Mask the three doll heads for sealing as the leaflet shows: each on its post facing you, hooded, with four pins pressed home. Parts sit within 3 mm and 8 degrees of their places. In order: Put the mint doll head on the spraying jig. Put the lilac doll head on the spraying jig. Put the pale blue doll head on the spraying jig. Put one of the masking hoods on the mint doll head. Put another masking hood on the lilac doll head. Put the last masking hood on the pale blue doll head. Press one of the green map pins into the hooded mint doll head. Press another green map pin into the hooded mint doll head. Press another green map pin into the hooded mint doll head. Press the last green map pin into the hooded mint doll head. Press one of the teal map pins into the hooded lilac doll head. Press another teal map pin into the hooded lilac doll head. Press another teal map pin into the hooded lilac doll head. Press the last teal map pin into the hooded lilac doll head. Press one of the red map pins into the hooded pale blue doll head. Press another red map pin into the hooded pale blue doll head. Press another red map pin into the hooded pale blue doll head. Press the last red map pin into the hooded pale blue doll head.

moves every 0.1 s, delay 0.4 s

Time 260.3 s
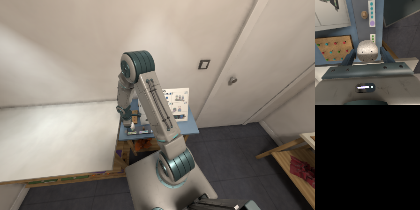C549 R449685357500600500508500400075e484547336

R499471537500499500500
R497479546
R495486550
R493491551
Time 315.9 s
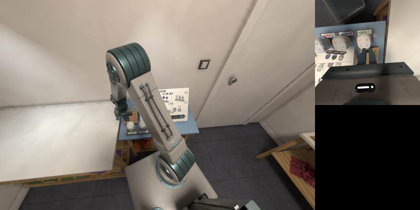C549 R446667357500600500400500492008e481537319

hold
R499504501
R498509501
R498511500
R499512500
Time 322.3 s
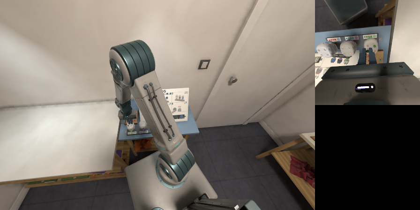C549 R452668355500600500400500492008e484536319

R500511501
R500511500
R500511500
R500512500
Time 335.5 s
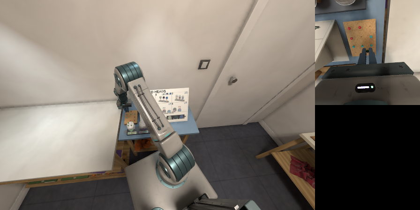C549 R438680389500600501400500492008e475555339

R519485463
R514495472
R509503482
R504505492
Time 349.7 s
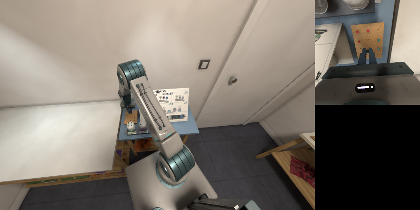C549 R445682388499600501400499491008e477556341

R532478469
R534482469
R535485470
R534493473
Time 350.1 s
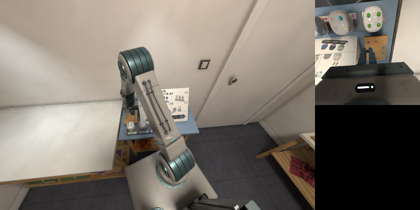C549 R456670374499600501400499492008e486541329

R530502476
R519510485500500499500
R508514494
R501510499
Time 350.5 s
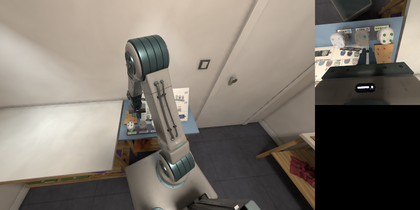C549 R471664361499600500400499492008e496532319

R500503500
hold
hold
R499504500
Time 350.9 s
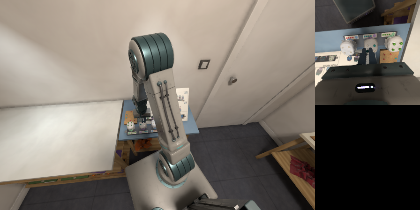C549 R476668357500600500400500492008e496532320

R499508499
R499511499
R500512500
R500512500
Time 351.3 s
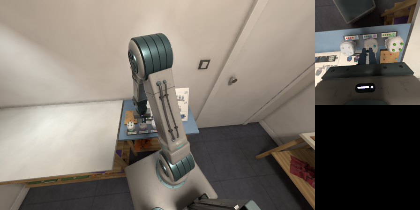C549 R476669357500600500400500492008e496532320

R501511500
R500511500
R500510500
hold
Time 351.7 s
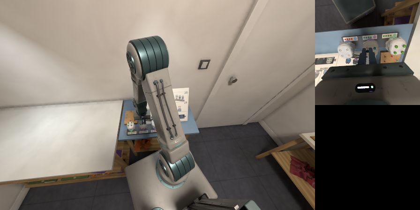C549 R476674356500600500400500492008e493535324

hold
R500502501
R500501501500500500510
R500500500500500500506
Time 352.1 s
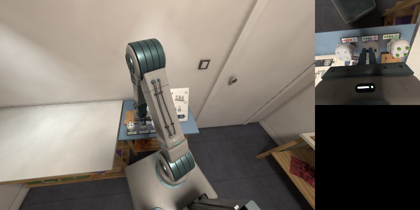C549 R476677357500600500400500492008e492537327

hold
hold
R500498500
R500492501
R499485501
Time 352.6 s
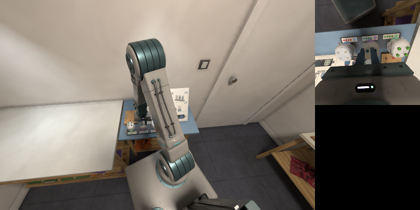C549 R476677356500600500400500492014e492537326

R493483505
R483486511
R472494519
R464500524500500500509
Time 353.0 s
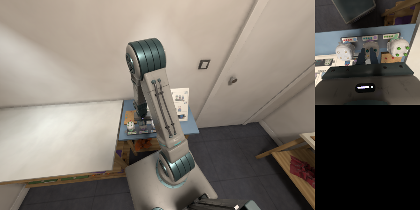C549 R476674357500600500400500492014e494535324

R460505526
R459509527
R459513527
R460516526
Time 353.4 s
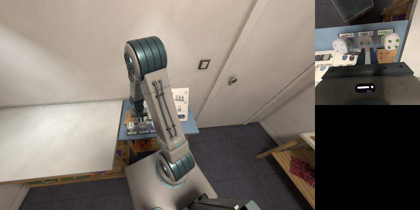C549 R467670363500600500400500492018e489537324

R462520525
R464523524
R470527520
R477529515
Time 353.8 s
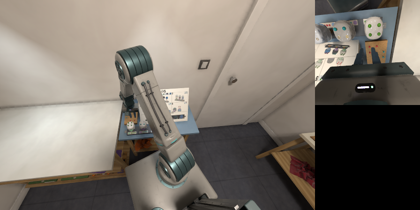C549 R449674375500600500400500492023e479547332

R487525509
R495517504
R499508501
hold
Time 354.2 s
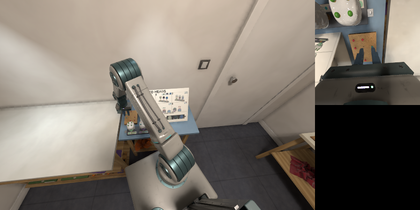C549 R435685384500600500400500492023e469561340

hold
hold
R500505500
R500511500
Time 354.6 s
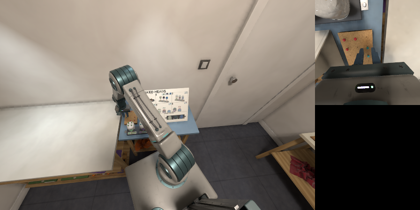C549 R433691386500600500400500491023e467565342

R500513500
R500511500
R500507500
R500504500
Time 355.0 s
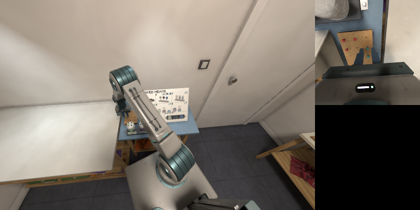C549 R433693386500600501400500491023e467566342

hold
hold
R501500500500500500478
hold
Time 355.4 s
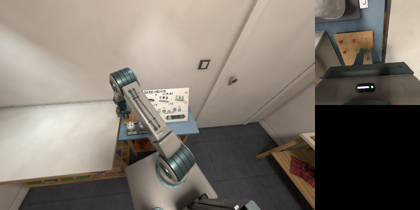C549 R433697386500600501400500491023e466568343

hold
hold
R500498500
R500491500
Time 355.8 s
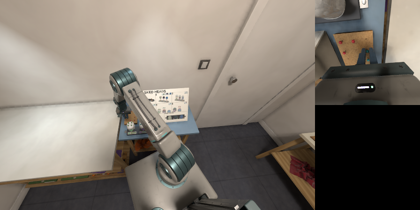C549 R433697386500600501400500491008e466569343

R501484499
R507480495
R515478491
R524475485
R531473481
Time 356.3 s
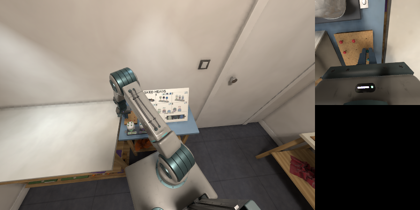C549 R433695386500600501400500491008e467566342

R535473478
R536475477
R536476477
R536477477
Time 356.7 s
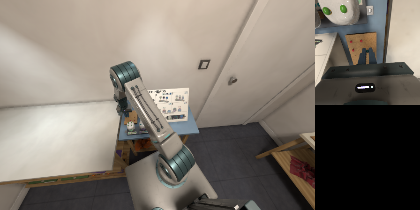C549 R440685381500600501400500491008e474554337

R535480478
R532484480
R525491484
R517498489
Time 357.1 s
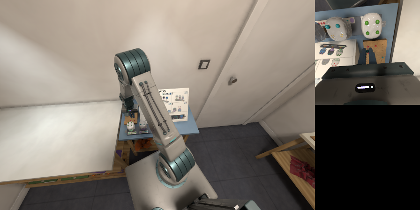C549 R456674371499600501400500492008e485541328

R508501495
hold
hold
hold
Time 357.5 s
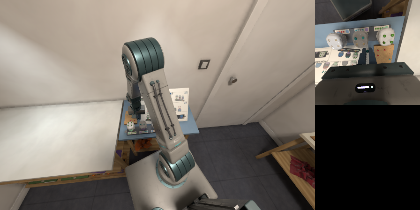C549 R468668363500600501400500492008e492534322

R500504500
R499508500
R499511500
R499511500
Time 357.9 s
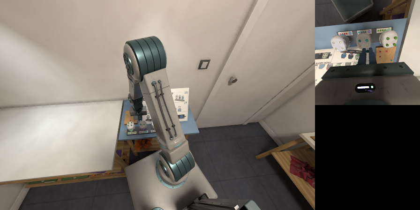C549 R469668362500600501400500492008e492534322

R500512500
R500512500
R501511500
R501510500
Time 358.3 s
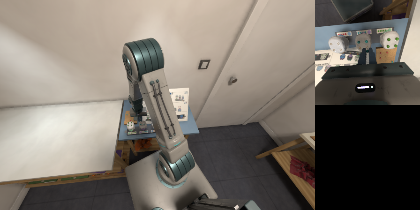C549 R469672362500600500400500492008e490537325

hold
R501504500
hold
hold
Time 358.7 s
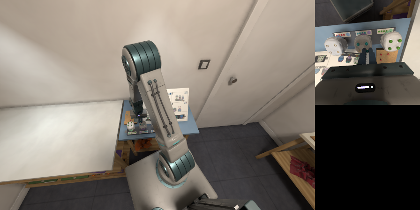C549 R469677362500600501400500492008e489539328

R501502499
R501501499499500500510
R501501500499500500506
R501499500
R500491500
R498484501
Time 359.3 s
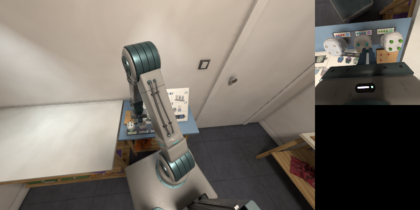C549 R469677362499600500400499491018e489539328

R492485507
R483492515
R472502524
R465510529500500500509
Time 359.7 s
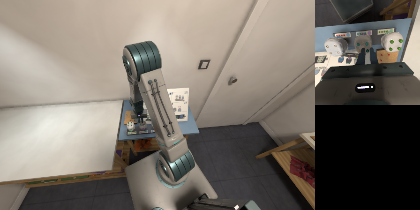C549 R469674362499600500400499492014e490537326

R463516531
R463518532
R463520532
R463522531e479535522
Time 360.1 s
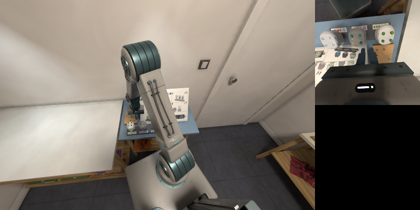C549 R458673371500600500400500492023e485542330

R466524529e481536521
R470523526e482534518
R478520518e486528513
R486515511
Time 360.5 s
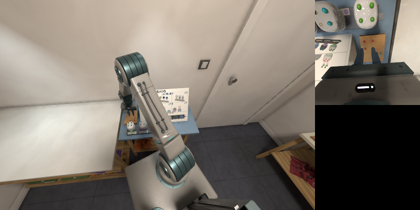C549 R442682385500600500400500491023e475556339

R494508505
hold
R500500500
hold
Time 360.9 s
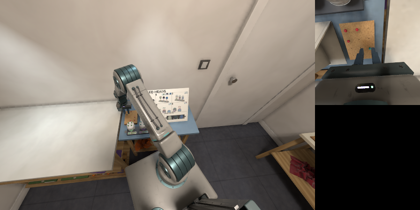C549 R432691394500600500400500491023e469568345

R500501500
R501505500
R501510500
R501512500
R500510500
